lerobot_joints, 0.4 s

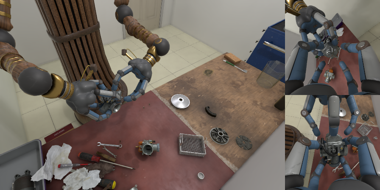R joints 70 34 -71 90 72 -85 53, 680 -288 186, 19 65 -74, 72 -61 -34, 59, tips 0 -41 177, 52 2 177, 1 38 177, -27 1 173. L joints -22 23 6 73 61 -76 5, 684 -216 201, 2 -91 -41, -99 4 -13, 82, tips 0 51 179, 51 0 179, 0 -51 179, -50 0 179. Torso joints 486. Camera 1069 -501 711, -45 50 -74, 72 70 3
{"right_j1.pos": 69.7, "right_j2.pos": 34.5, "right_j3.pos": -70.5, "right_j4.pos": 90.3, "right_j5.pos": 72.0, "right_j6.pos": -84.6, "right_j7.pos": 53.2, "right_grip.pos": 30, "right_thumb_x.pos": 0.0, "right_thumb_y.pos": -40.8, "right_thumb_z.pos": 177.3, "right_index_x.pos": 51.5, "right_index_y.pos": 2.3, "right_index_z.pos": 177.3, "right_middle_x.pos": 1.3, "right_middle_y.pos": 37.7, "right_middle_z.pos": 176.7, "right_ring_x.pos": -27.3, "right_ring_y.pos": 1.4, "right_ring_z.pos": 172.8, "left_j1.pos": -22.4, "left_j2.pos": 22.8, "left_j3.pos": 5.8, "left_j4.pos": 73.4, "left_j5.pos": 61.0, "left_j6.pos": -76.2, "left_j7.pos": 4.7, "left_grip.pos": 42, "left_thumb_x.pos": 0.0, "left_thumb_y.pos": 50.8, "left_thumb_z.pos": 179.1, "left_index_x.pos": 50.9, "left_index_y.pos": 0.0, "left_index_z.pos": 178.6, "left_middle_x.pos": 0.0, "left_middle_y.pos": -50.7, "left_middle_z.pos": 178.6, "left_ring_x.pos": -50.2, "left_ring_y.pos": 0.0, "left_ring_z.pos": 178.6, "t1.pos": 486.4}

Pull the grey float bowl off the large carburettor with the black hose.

{"right_j1.pos": 69.8, "right_j2.pos": 34.4, "right_j3.pos": -70.5, "right_j4.pos": 90.4, "right_j5.pos": 72.1, "right_j6.pos": -84.7, "right_j7.pos": 53.2, "right_grip.pos": 23, "right_thumb_x.pos": 0.0, "right_thumb_y.pos": -16.0, "right_thumb_z.pos": 166.3, "right_index_x.pos": 19.5, "right_index_y.pos": -7.7, "right_index_z.pos": 164.3, "right_middle_x.pos": 1.4, "right_middle_y.pos": 5.2, "right_middle_z.pos": 159.6, "right_ring_x.pos": -12.3, "right_ring_y.pos": 7.0, "right_ring_z.pos": 164.9, "left_j1.pos": -23.6, "left_j2.pos": 23.4, "left_j3.pos": 5.4, "left_j4.pos": 71.6, "left_j5.pos": 60.7, "left_j6.pos": -74.0, "left_j7.pos": 4.3, "left_grip.pos": 37, "left_thumb_x.pos": 0.0, "left_thumb_y.pos": 44.8, "left_thumb_z.pos": 179.1, "left_index_x.pos": 46.9, "left_index_y.pos": 0.0, "left_index_z.pos": 178.6, "left_middle_x.pos": 0.0, "left_middle_y.pos": -46.7, "left_middle_z.pos": 178.6, "left_ring_x.pos": -46.2, "left_ring_y.pos": 0.0, "left_ring_z.pos": 178.6, "t1.pos": 486.6}
